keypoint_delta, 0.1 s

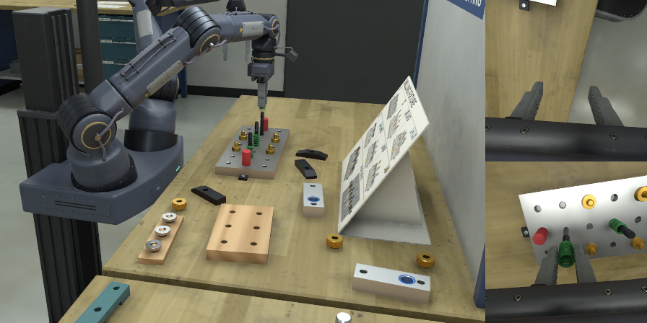R 66 426 1532, 0 100 0, -25 0 -97, 20. L -17 336 1750, -1 100 0, -100 -1 10, 61. Base. Camera 559, 1 38 93, 100 -1 0

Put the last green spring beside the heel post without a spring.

R500510500498500491503501510 L500500500
